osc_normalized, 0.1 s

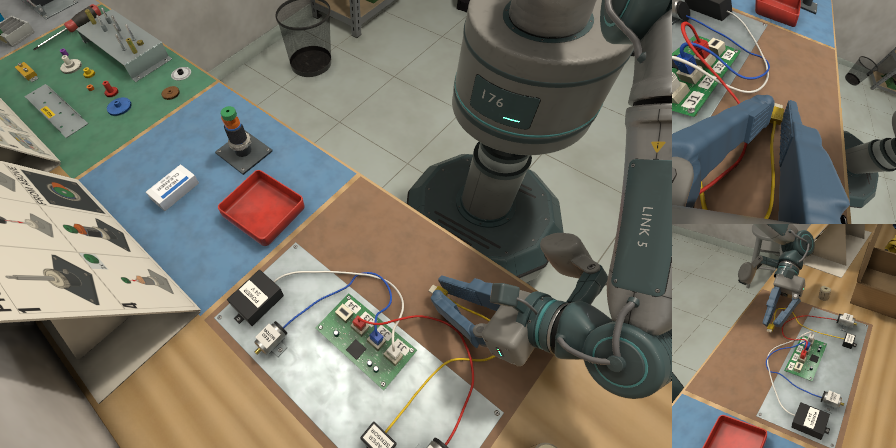R 639 141 36, -4 -84 -53, -100 4 1, 14. Camera 919 219 650, -37 -39 -84, -62 78 -9

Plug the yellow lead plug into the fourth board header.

[0.018, -0.017, 0.036, 0.094, -0.063, -0.049, 0.99]
